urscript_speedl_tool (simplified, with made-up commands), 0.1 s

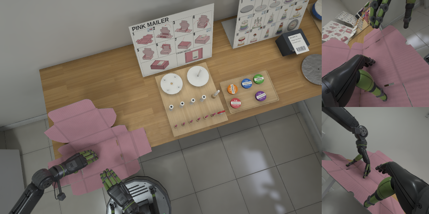R -242 979 -137, -45 73 52, -47 -69 56, 96, tips 15 -12 123, 21 106 124, 4 106 125, -12 107 122, -28 104 102. L -387 1036 -61, 2 100 3, -84 3 -53, 96, tips 15 12 123, 21 -104 125, 5 -103 124, -13 -105 121, -28 -102 104. Base. Camera 1050, 0 97 22, 100 0 0

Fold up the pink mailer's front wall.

right: speedl(in_tool([0.029, -0.073, -0.005, -0.61, 0.00, 0.00]), a=5)
right: rq_move(0)
right: set_thumb([0.000, 0.000, 0.000])
right: set_index([0.000, 0.000, 0.000])
right: set_middle([0.000, 0.000, 0.000])
right: set_ring([0.000, 0.000, 0.000])
right: set_little([0.000, 0.000, 0.000])
left: speedl(in_tool([0.004, 0.000, -0.002, 0.01, -0.02, 0.00]), a=5)
left: rq_move(0)
left: set_thumb([0.000, 0.000, 0.000])
left: set_index([0.000, 0.000, 0.000])
left: set_middle([0.000, 0.000, 0.000])
left: set_ring([0.000, 0.000, 0.000])
left: set_little([0.000, 0.000, 0.000])
set_base([0.000, 0.000, 0.00])
